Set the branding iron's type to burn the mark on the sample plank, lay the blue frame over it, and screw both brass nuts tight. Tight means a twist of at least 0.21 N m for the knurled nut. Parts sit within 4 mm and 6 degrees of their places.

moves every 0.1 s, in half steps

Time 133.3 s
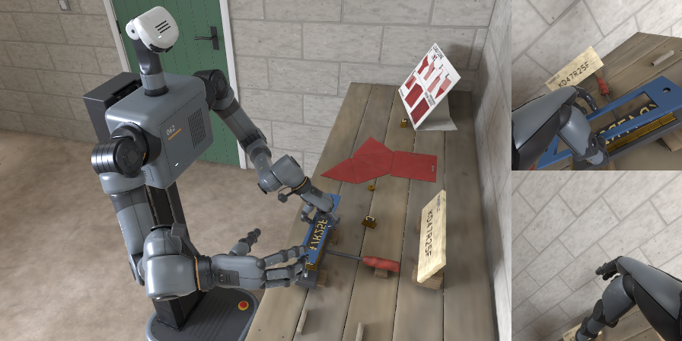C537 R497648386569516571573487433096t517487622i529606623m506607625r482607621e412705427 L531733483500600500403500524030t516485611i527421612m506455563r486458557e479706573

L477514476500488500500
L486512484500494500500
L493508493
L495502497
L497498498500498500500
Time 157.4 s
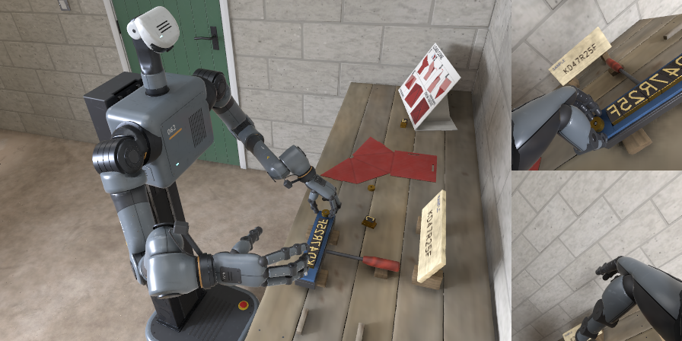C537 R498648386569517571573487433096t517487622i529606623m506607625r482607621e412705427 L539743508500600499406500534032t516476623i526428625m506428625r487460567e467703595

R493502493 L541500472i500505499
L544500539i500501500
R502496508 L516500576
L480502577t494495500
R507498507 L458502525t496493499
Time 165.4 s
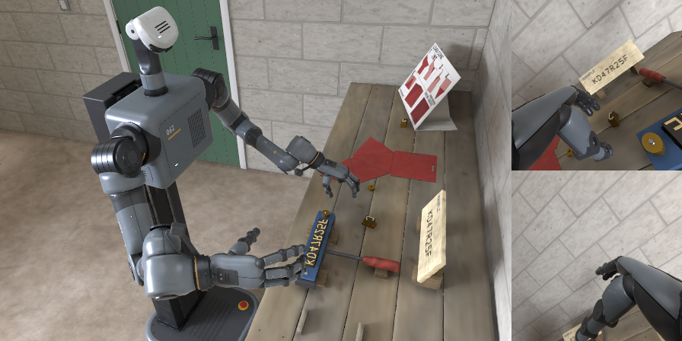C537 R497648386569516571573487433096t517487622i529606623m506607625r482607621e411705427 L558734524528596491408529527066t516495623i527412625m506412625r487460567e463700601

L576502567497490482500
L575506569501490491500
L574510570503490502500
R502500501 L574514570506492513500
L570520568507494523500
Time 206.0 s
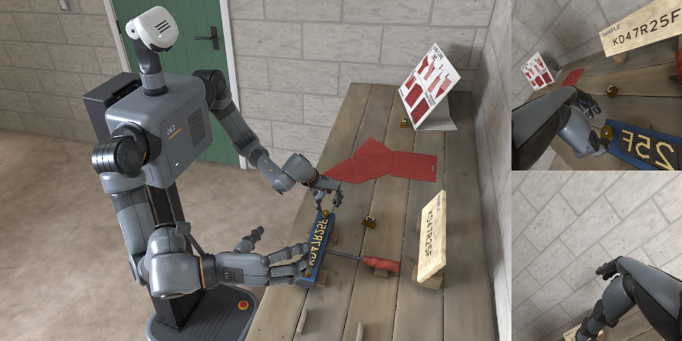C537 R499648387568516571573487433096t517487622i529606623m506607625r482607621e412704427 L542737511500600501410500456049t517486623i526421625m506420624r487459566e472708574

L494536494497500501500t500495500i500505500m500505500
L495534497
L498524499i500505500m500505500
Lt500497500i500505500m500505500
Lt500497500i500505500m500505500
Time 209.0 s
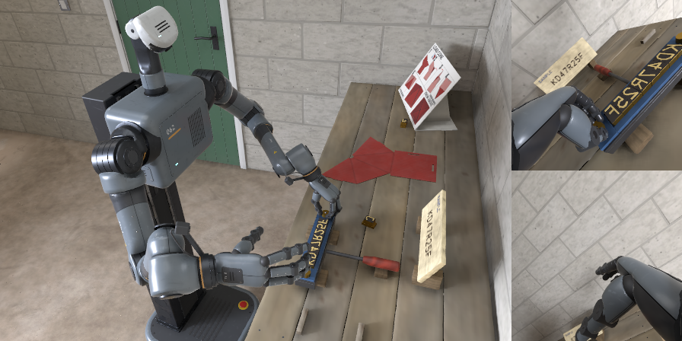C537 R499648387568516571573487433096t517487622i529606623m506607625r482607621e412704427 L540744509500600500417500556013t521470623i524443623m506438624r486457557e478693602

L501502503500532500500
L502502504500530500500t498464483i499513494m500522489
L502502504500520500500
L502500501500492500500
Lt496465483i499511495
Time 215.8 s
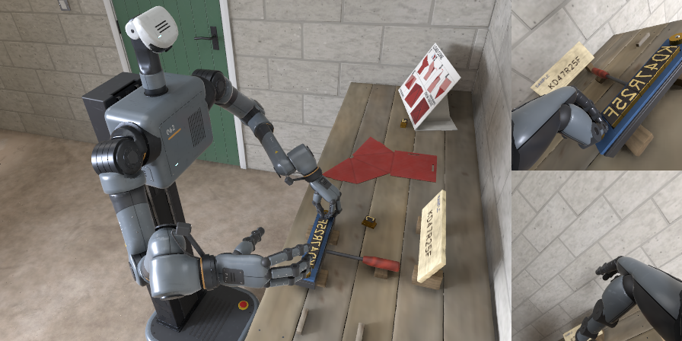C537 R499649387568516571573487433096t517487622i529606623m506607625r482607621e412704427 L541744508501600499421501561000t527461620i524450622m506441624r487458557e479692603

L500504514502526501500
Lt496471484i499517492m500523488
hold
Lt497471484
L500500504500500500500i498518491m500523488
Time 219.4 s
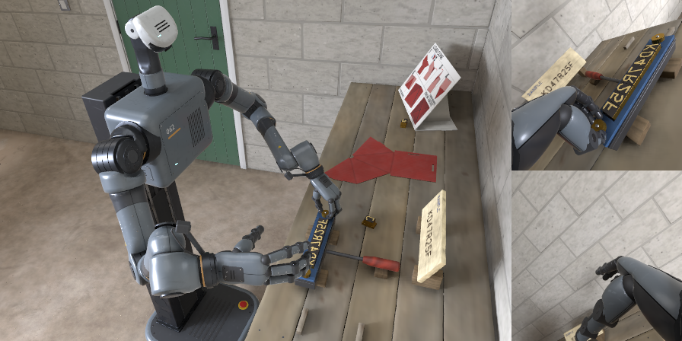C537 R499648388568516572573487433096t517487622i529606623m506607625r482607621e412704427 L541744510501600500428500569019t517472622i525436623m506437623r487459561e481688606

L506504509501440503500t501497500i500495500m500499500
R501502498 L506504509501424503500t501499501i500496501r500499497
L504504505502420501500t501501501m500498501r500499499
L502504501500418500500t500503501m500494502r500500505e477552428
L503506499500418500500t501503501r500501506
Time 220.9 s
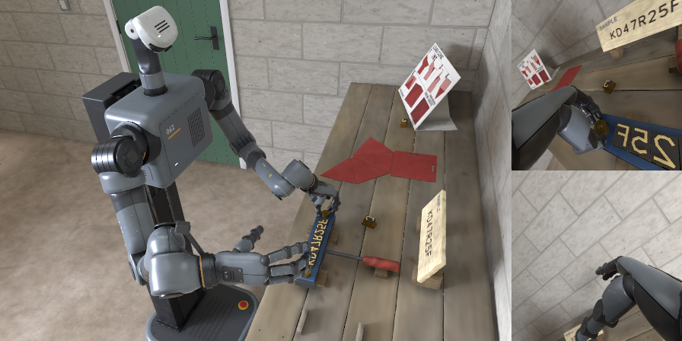C537 R499648387568516572573487433096t517487622i529606623m506607625r482607621e412704427 L541744511500600501410500457027t513477623i525434624m506435625r487460566e469709574

Li500504500m500506500
L502510497500504500500i500504500m500501499
L502510497500508500500i500504500
L500510496501510498500i500504500m500500499
L500510496501510498500i500504500
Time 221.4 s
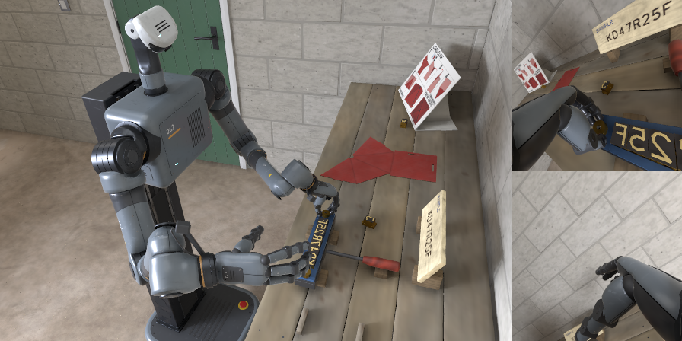C537 R499648388568516572573487433096t517487622i529606623m506607625r482607621e412704427 L541744510500600501408500461023t514477623i525438625m506436624r487460566e470709576

L501510498500510500500t503494499i500502499m500502499
L501510498500512500500t504477494i499509496m500509496r500500498
L499510497500518500500t506463486i499516493m500516493r500500497
L501510498501526498500t507458482i498519492m500517492r500500497
L503508499501530498500t506460483i498520492r500500497
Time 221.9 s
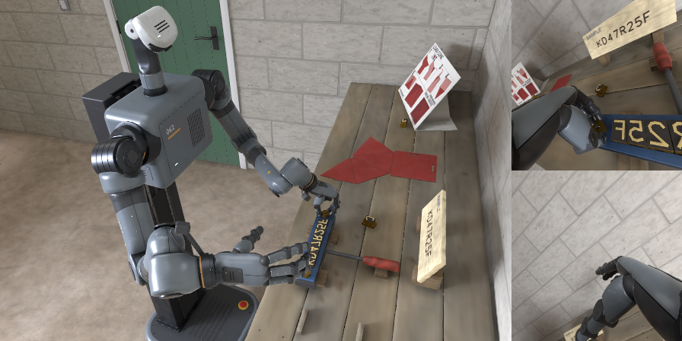C537 R499648387568516572573487433096t517487622i529606623m506607625r482607621e412704427 L541744510500600501403500476018t516474623i525439624m506439623r487460564e470707581

L501508498500532500500m500517492r500500497
L501508498500526500500i498521491r500500497
L502508497500518500500i498522491r500500497
L500508496500514500500
L500508496500512500500t504460482r500499497
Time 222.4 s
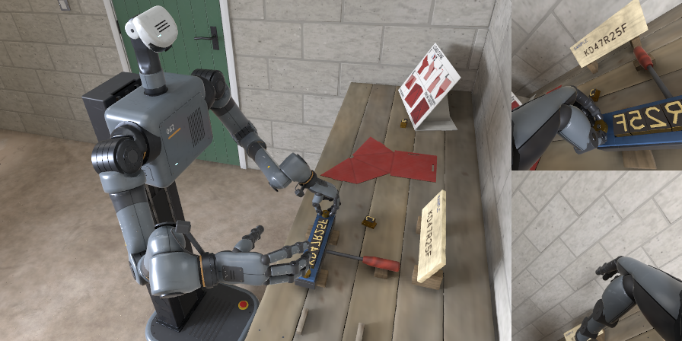C537 R499648388568516572573487433096t517487622i529606623m506607625r482607621e412704427 L541744511500600500400500496017t517473623i525439624m506441623r487460559e471705587

L500508496500512500500e508492514
L500508496500514500500
Lt503461482i498523490m500514492r500499499
hold
hold
L502508497502502501500t501475492i499514495m500509496
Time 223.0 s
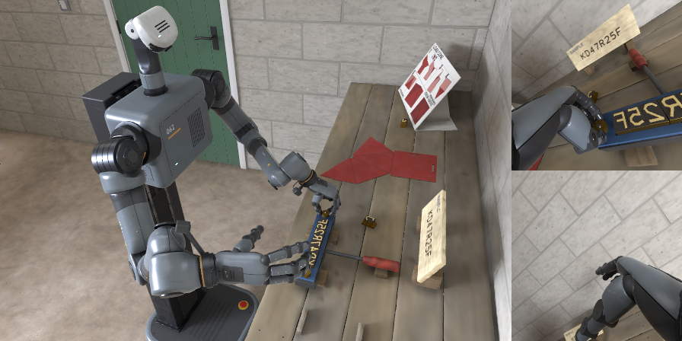C537 R499648388568516572573487433096t517487622i529606623m506607625r482607621e412704427 L541744511501600500400501502017t517473623i525438625m506442623r486458556e472704590

L502508501500500500500t500496499i500503499m500502499
Lt500501500i500499500m500499500
Lt500501500i500499500m500498500
Lt500501500i500498500m500497500
L502504501t500502500i500497500m500497500
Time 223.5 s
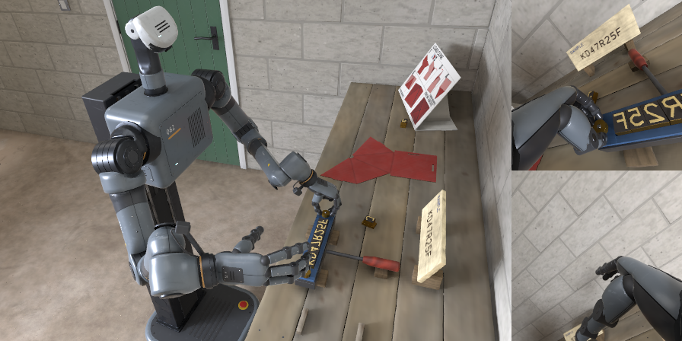C537 R499648387568516571573487433096t517487622i529606623m506607625r482607621e412704427 L541744511501600500400501502022t517476623i525436625m506439623r486458556e471704590

L502492501t500506500i501491500m500490500r500501503
L502476501t500512501i501484500m500485501r500502506
L500454500501500498500t500515500i502484500m500482501r500502507
R499500502 L499436502t500515500i501484500m500482501r500501506
L500422500t500515500i501485500m500482500r500500504
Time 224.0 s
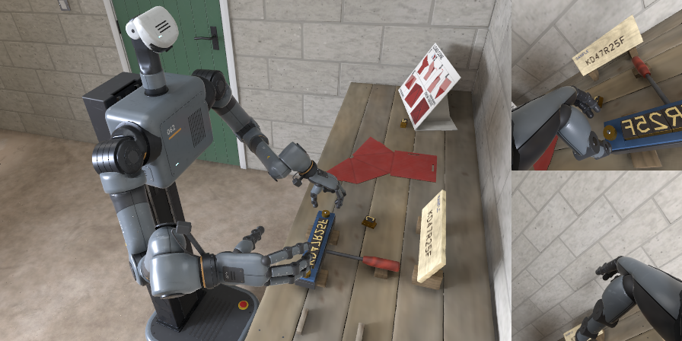C537 R499648387568516572573487433096t517487622i529606623m506607625r482607621e412704427 L541733511501600500400501502062t517494623i527414625m506415625r487460565e473703589

R500500500 L500414500t500516500i501485500m500482500e527490491
L500416500t500511500i501489500e531490489
L499426502r500500501
L498446499
L500468500m500499500
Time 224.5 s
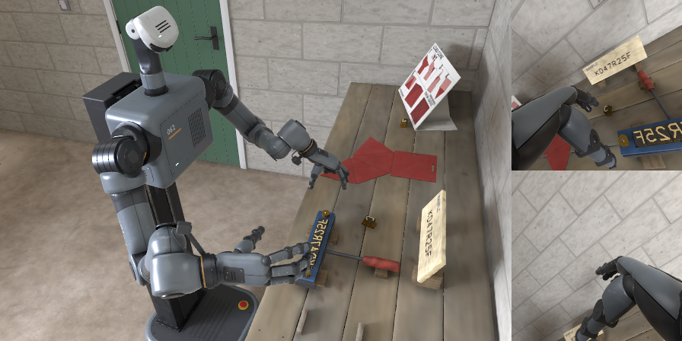C537 R499648387568516572573487433096t517487622i529606623m506607625r482607621e412704427 L541714511501600500400501502090t516507623i528400625m506400625r487460566e480702586

L500486500
hold
hold
hold
hold
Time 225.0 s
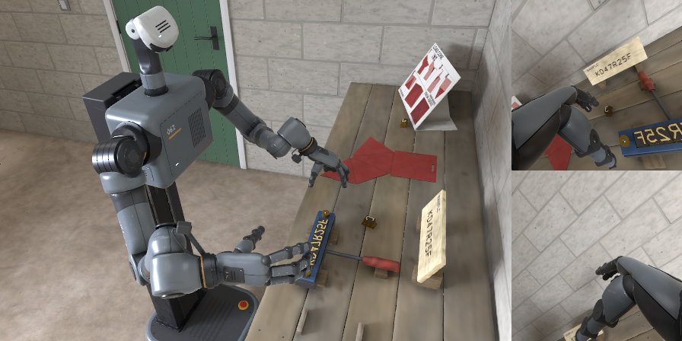C537 R499648387568516572573487433096t517487622i529606623m506607625r482607621e412704427 L541712511501600500400501502090t516507623i528400625m506400625r487460567e480701586

hold
hold
hold
hold
hold
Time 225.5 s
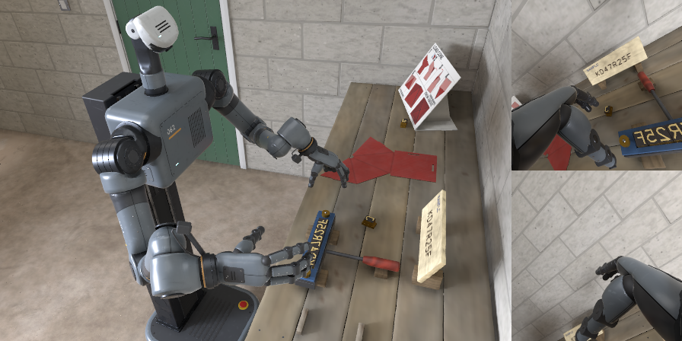C537 R499648387568516572573487433096t517487622i529606623m506607625r482607621e412704427 L541712511501600501400501502090t516507623i528400625m506400625r487460567e480701586

done
